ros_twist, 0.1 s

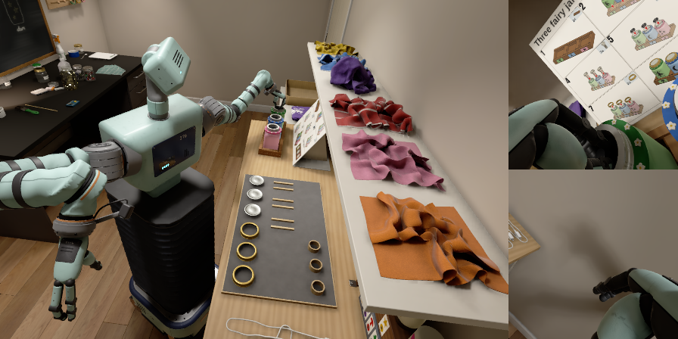R 358 -460 321, 0 0 -100, 50 -87 0, 81, tips 13 -10 103, 18 89 104, 3 90 105. L 34 822 148, 1 5 -100, -70 -71 -5, 5, tips 12 -26 104, 20 -44 106, 5 -44 106. Base. Camera 759 -533 852, -42 67 -61, 81 58 7

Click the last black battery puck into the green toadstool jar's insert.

right_twist: {linear: {x: 0.001, y: 0.003, z: 0.001}, angular: {x: 0.00, y: 0.00, z: 0.00}}
right_gripper: {position: 0.081}
right_thumb: {thumb_x: 0.000, thumb_y: 0.000, thumb_z: 0.000}
right_index: {index_x: 0.000, index_y: 0.000, index_z: 0.000}
right_middle: {middle_x: 0.000, middle_y: 0.000, middle_z: 0.000}
left_twist: {linear: {x: -0.002, y: 0.003, z: 0.007}, angular: {x: 0.00, y: 0.00, z: 0.00}}
left_gripper: {position: 0.000}
left_thumb: {thumb_x: 0.000, thumb_y: 0.000, thumb_z: 0.000}
left_index: {index_x: 0.000, index_y: 0.000, index_z: 0.000}
left_middle: {middle_x: 0.000, middle_y: 0.000, middle_z: 0.000}
cmd_vel: {linear: {x: 0.000, y: 0.000}, angular: {z: 0.00}}
